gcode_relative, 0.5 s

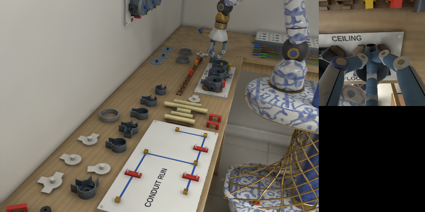R 412 -120 74, 8 0 -100, -54 -84 -5, 0, tips 0 -6 146, 6 3 146, -8 5 146. Base. Camera 255 1476 655, 22 -84 -49, -96 -28 5

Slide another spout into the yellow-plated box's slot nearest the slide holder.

G91 G1 X-0.4 Y-0.2 Z0.5 A0.0 B0.0 C0.0 S4.9
M100 (thumb) 0.0 -15.0 7.3
M100 (index) 18.8 10.5 11.6
M100 (middle) -18.7 9.8 10.4
